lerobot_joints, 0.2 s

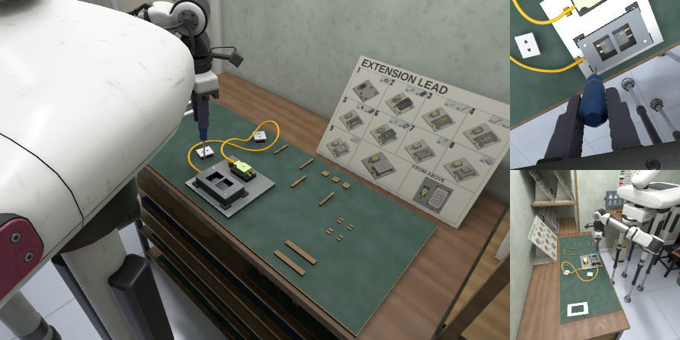R joints -67 102 61 130 -117 -103 150, 560 -2 219, 1 0 -100, -63 -78 -1, 22. Torso joints 553. Base. Camera -12 -348 636, 71 26 -65, 37 -93 2
{"j1.pos": -67.2, "j2.pos": 101.7, "j3.pos": 61.4, "j4.pos": 129.7, "j5.pos": -117.4, "j6.pos": -103.2, "j7.pos": 150.1, "grip.pos": 20, "t1.pos": 553.3, "forward.pos": 0.0, "left.pos": 0.0, "turn_left.pos": 0.0}

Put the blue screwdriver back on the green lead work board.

{"j1.pos": -73.1, "j2.pos": 105.1, "j3.pos": 65.2, "j4.pos": 124.7, "j5.pos": -116.0, "j6.pos": -101.2, "j7.pos": 146.5, "grip.pos": 11, "t1.pos": 553.1, "forward.pos": -0.1, "left.pos": 0.0, "turn_left.pos": 0.0}
